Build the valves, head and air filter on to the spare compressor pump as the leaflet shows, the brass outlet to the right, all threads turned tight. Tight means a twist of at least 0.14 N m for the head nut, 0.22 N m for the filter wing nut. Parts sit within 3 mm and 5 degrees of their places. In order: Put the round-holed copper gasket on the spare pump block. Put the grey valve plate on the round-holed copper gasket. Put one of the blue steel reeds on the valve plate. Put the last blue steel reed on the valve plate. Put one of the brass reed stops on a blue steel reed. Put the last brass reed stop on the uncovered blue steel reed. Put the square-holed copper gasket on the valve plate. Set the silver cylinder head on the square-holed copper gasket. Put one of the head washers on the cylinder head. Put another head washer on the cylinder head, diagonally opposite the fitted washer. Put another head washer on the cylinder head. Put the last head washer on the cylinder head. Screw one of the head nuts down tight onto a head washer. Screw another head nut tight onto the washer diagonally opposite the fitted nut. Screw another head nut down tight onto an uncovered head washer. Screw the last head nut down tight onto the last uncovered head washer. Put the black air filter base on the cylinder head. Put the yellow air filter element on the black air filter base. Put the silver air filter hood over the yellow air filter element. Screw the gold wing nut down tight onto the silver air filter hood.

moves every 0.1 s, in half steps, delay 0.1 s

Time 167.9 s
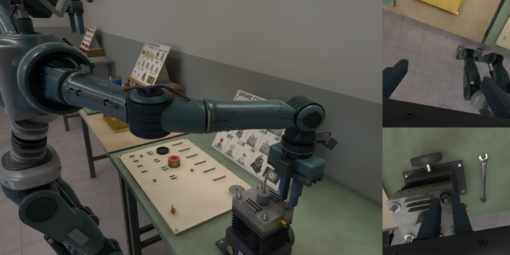C524 R554603380501600500560500420017e479546374 L371526580499600501559501420110e305488548

R500500500500384500500
R500500500500384500500
R500500500500386500500
R500500500500384500500
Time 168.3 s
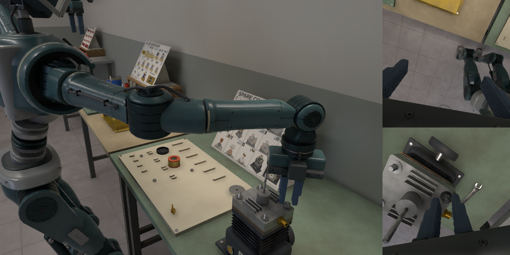C524 R554603380501600500599499488017e479546374 L371526580499600501559501420110e305488548

R500500500500384500500
R500500500500384500500e501492498
R500502500500384500500
R500500500501384498500
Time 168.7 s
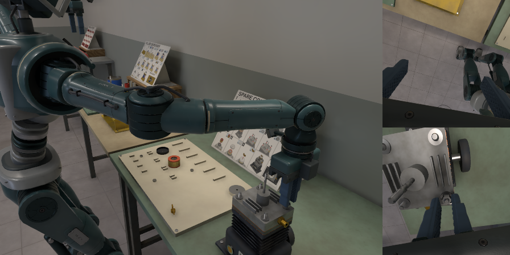C524 R554603380500600500576499565017e479546374 L371526580499600501559501420110e305488548

R500500500500386500500
R500500500500386500500
R500500500500384500500
R500500500500386500500
